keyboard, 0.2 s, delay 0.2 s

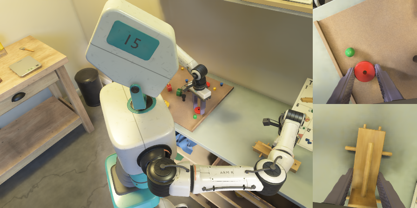R 430 973 578, 1 100 0, 67 -1 74, 52. L 122 965 897, 0 100 0, -56 0 83, 47. Base. Camera 987, -8 70 71, 99 12 0

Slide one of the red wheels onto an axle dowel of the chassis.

R> r8 x10 L> x10
